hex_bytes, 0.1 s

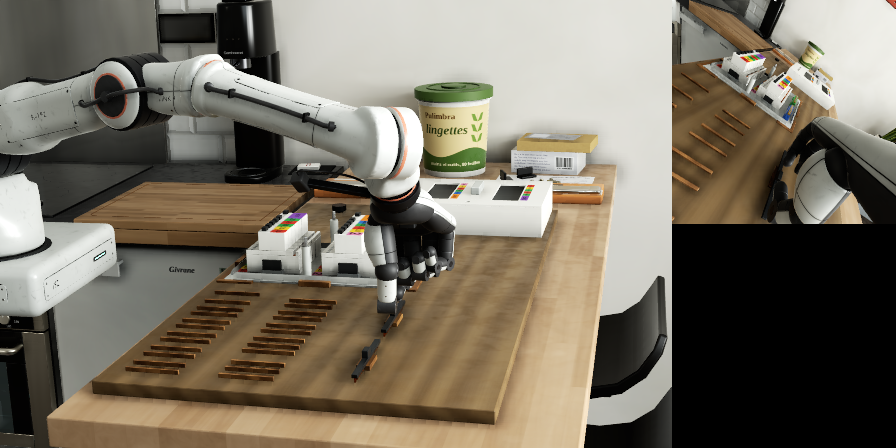R 64 503 1469, 0 100 1, 27 -1 96, 15, tips 24 40 155, 25 91 157, 9 62 105, -14 57 94, -30 56 85. Base. Camera 544, -1 25 97, 100 4 0

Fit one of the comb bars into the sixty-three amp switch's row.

7FE800848800800800E0280C80E7FC80080080080080081680180C8047FC7F3800800800800
